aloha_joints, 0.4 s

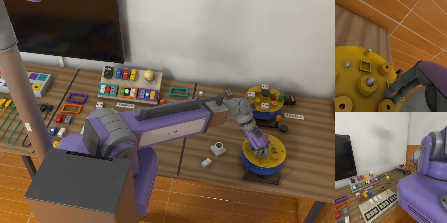R joints 47 73 70 -38 -67 87, 366 -485 101, 0 1 -100, -51 -86 -1, 31, tips 15 24 122, 24 70 123, 6 70 123, -8 30 76, -19 32 69. Torso joints 702. Base. Camera -623 -305 1312, 68 13 -72, 19 -98 0
[0.818, 1.277, 0.070, -0.669, -1.175, 1.518, 0.33, 0.015, 0.024, 0.122, 0.024, 0.070, 0.123, 0.006, 0.070, 0.123, -0.008, 0.030, 0.076, -0.019, 0.032, 0.069, 0.702, 0.000, 0.000, 0.000]

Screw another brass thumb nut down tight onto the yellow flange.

[0.969, 1.241, 0.014, -0.261, -0.635, 0.421, 0.32, 0.015, 0.025, 0.122, 0.024, 0.070, 0.123, 0.006, 0.070, 0.123, -0.008, 0.031, 0.078, -0.018, 0.033, 0.070, 0.702, 0.000, 0.000, 0.000]
